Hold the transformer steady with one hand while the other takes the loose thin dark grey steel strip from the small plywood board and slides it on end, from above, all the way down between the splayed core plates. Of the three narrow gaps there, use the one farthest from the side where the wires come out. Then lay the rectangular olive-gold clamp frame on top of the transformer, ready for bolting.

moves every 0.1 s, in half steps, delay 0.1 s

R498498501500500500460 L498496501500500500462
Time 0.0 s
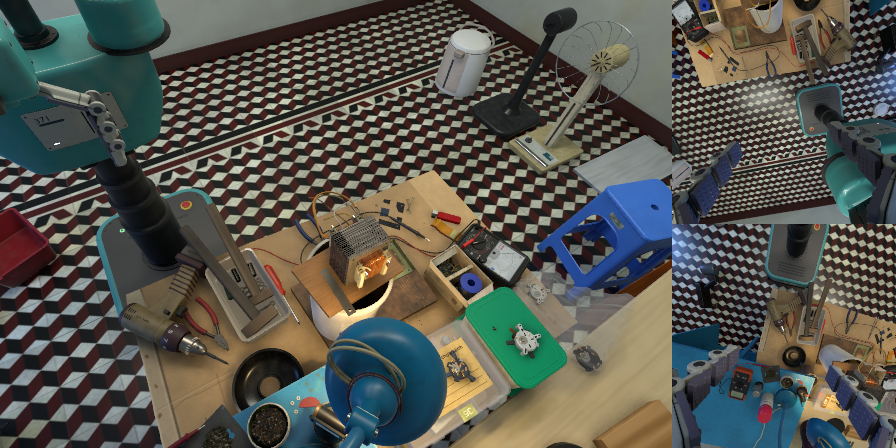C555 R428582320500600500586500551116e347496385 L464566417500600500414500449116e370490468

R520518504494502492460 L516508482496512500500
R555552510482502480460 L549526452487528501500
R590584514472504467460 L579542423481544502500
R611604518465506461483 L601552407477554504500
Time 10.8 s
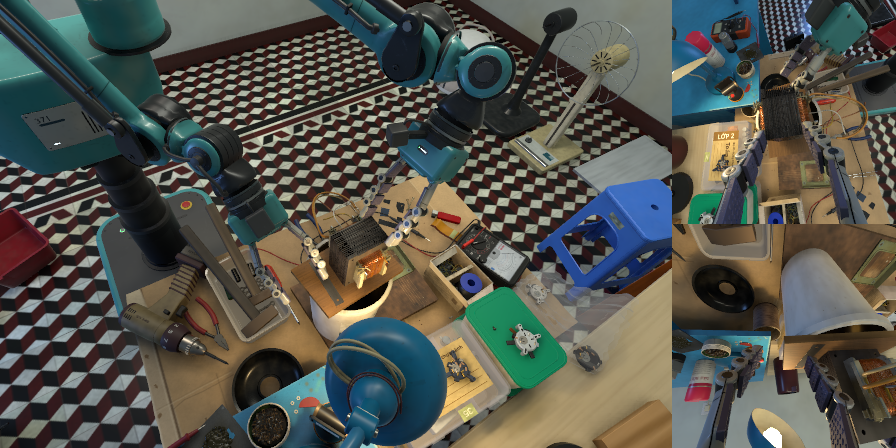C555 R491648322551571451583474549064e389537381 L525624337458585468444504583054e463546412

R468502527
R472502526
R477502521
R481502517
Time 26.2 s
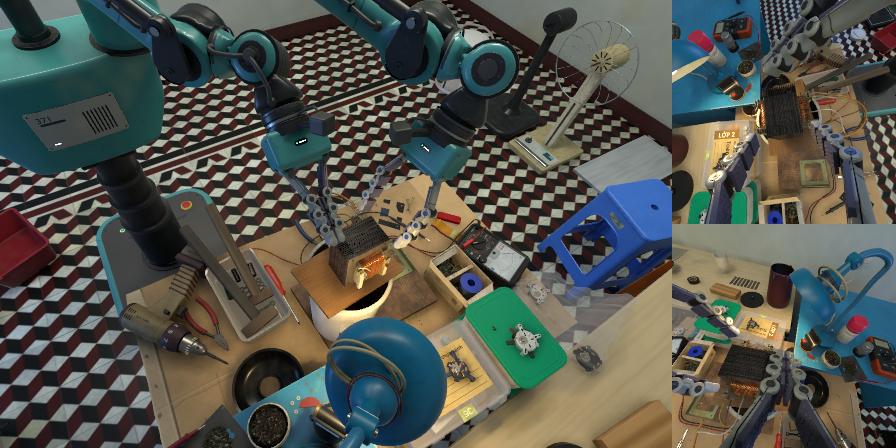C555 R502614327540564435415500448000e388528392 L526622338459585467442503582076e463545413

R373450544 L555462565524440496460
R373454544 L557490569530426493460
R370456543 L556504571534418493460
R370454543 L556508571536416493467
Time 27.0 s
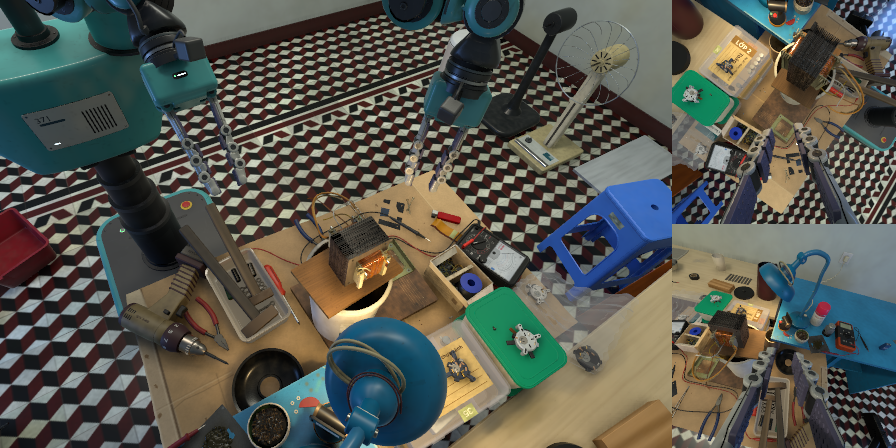C555 R463600340540564435415501448026e360500400 L544618358487596476402491518030e460532421

R374458541 L541546558536416493500
R397464533 L529582540532422494500
R423474524 L517608523530430493500
R456484513 L507604510523446496500
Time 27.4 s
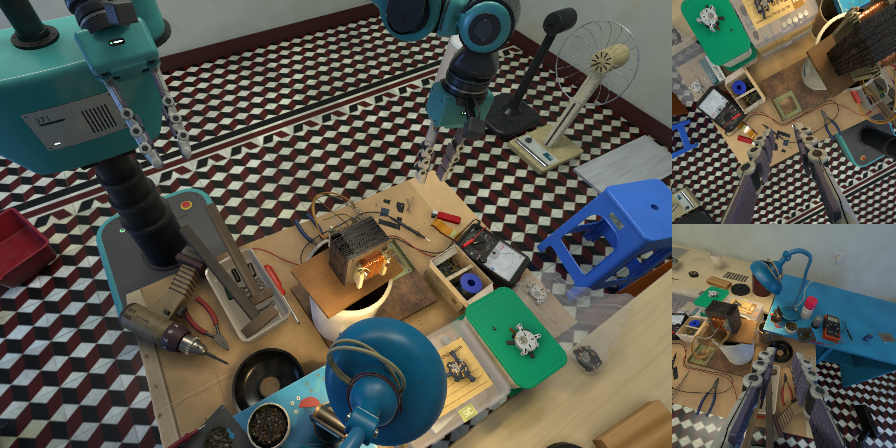C555 R445594346540564435415501448026e344492404 L551627367497600491404494473030e461534421

L502580504516462497500
R491494504 L496546502510478498500
hold
hold
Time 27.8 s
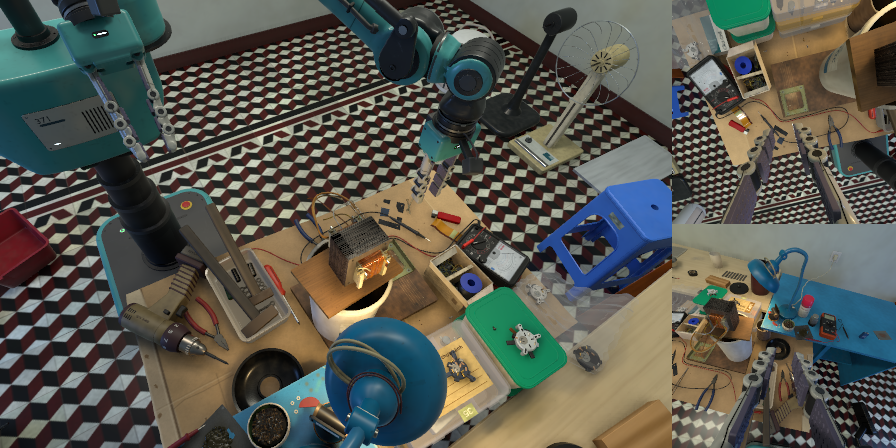C555 R442593347540564435414500448026e339490406 L552640367499600499412499453030e463542417

hold
hold
hold
L498496501
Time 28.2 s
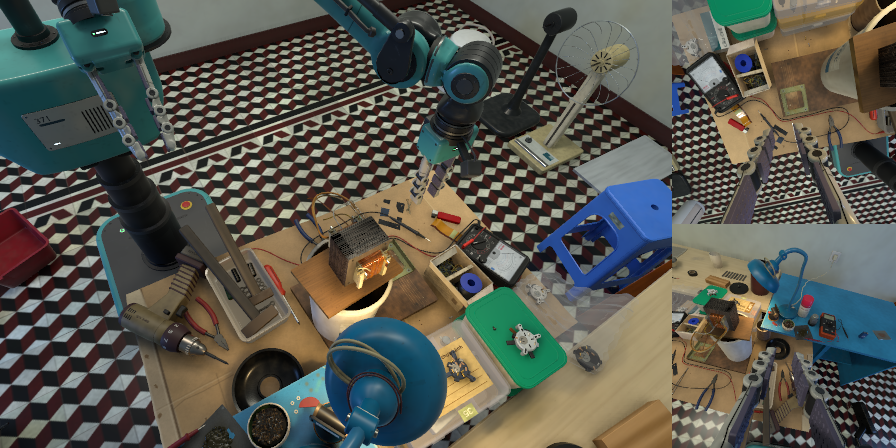C555 R442593347540564434414500448026e339490406 L551640367500600500412500453030e463542417

hold
R496504500e505508498 L498502501e504516498
R496516500e505520498 L498514501e504528498
R496532502e505538498 L498532501e504544498
R498548501e508552499 L498548501e504558498
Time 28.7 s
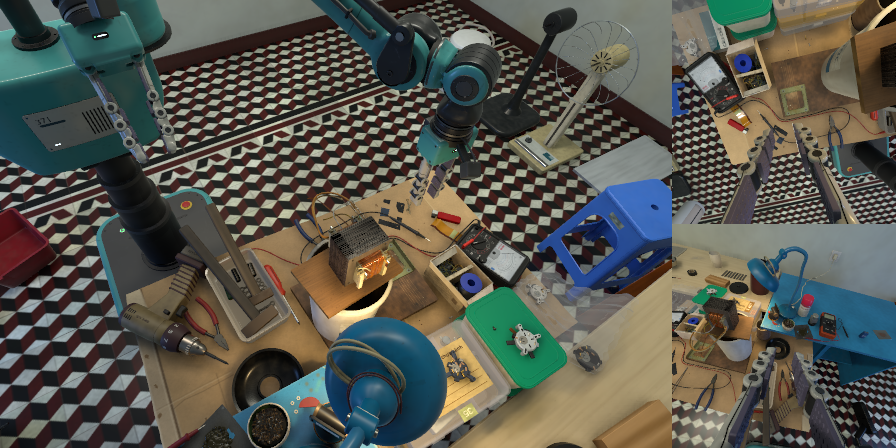C555 R442595347540564434414500448026e339491406 L552642367500600500412500453030e464543417

R498564501e514560496 L496562502e504568498
R496564502e514562496 L496562502e504570498
R496562502e512562497 L496562500e504570498
R496558502e505560498 L497556499e504568498
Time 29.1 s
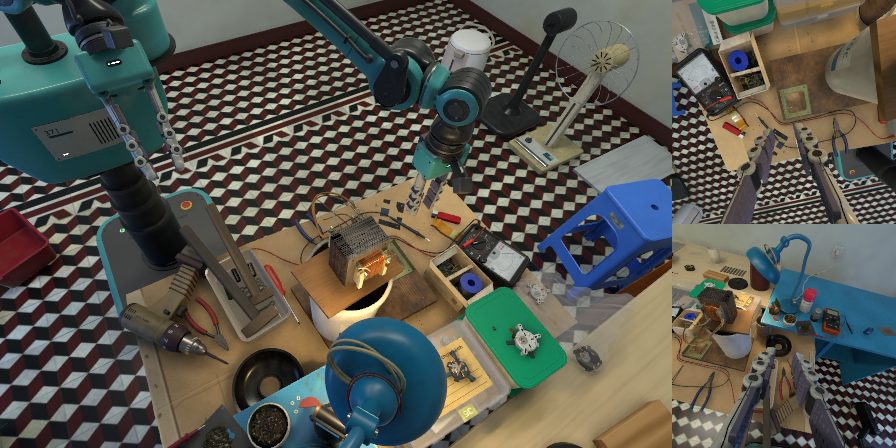C555 R442604347540564434414500448026e340499405 L552651368500600500412500453030e464552416

R496554502e505558498 L496552500e504566498
R496552502e504558498 L498550501e502566499
R498552501e502560499 L498550501e502566499
R496554502e504560498 L498554501e504568498
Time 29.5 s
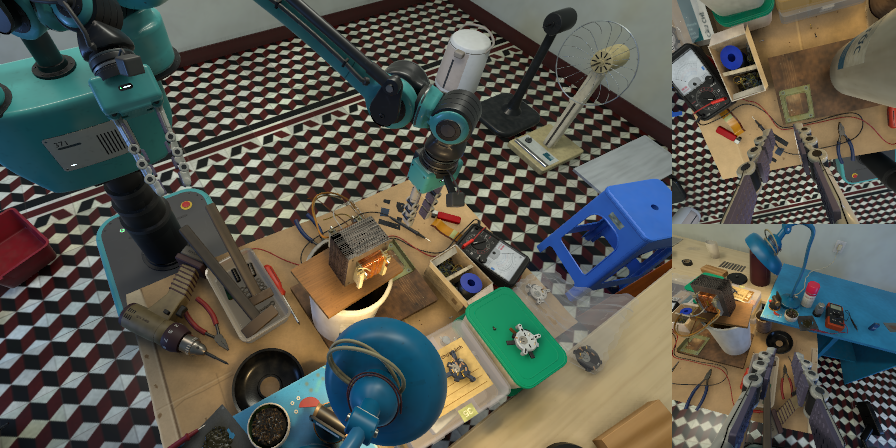C555 R442613347540564434414500448026e340508405 L551660367500600500412500453030e464561416

R497556499e505560498 L496554502e504566498
R496554500e504560498 L496554502e502566499
R497554499e504560498 L498554501e502566499
R496550502e502558499 L498550501e502564499
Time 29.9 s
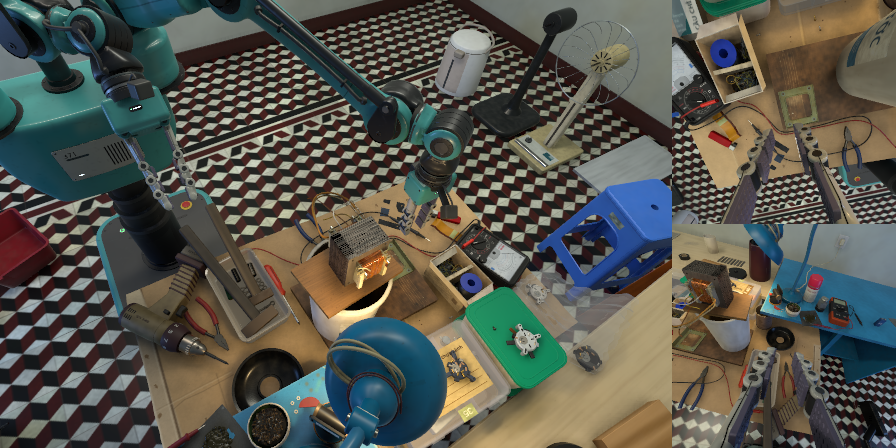C555 R442622347540564434414500448026e340517405 L551669368500600500412500453030e464570416

R496542502e496556500 L498540501e502560499
R498528501e494542501 L498526501e500546500
hold
hold
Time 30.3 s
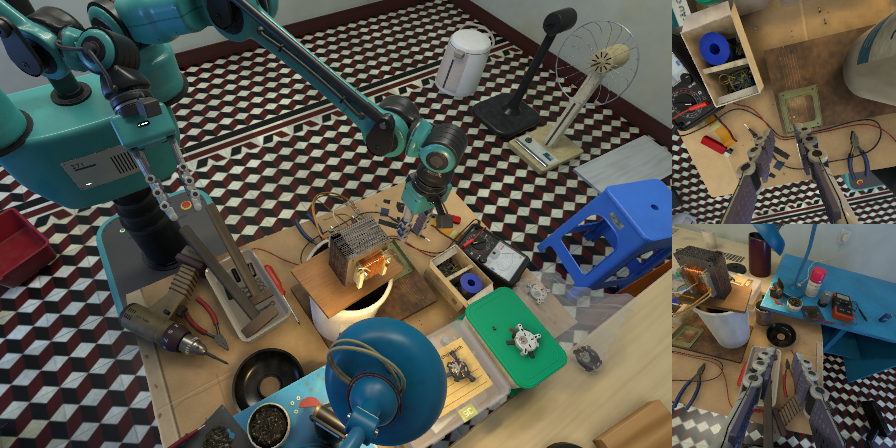C555 R442629347540564434414500448026e339525406 L552676368500600500412500453030e464578417

hold
hold
L497524499500500500494
R496498502 L497550499
L499574498
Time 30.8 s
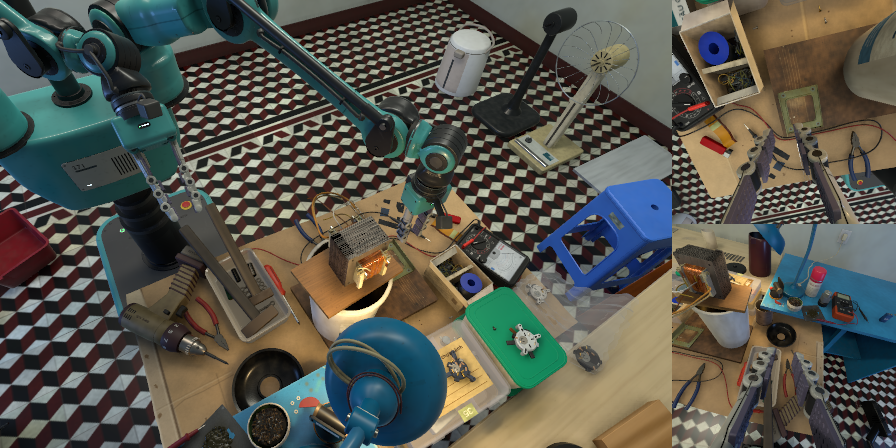C555 R442629347540564434414500448026e339526406 L552677368500600500412500453030e464579417

L499582498
L499580498
L497574499
L497560499
